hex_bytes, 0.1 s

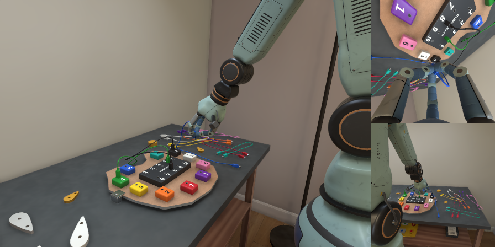R 44 232 708, -40 85 35, -77 -52 38, 3, tips 0 -6 144, 11 4 145, -10 3 145. Base. Camera 1143, 1 27 96, 100 -3 0

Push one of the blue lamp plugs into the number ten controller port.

87D7F58D478880A80BEB3800800800800800800800800800800800800
